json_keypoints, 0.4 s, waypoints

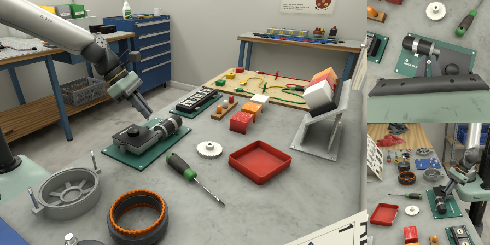R 325 430 90, 56 24 -80, 39 -92 0, 10. Base. Camera 784 -44 415, -50 72 -48, 82 57 0
{"arm": {"points": [257.6, 402.1, 185.9, 318.8, 443.9, 90.3, 330.3, 416.7, 90.3]}, "base": [0.0, 0.0, 0.000]}

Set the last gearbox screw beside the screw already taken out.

{"arm": {"points": [245.2, 430.8, 146.9, 308.3, 468.2, 51.4, 316.0, 449.8, 51.4]}, "base": [0.0, 0.2, 0.000]}
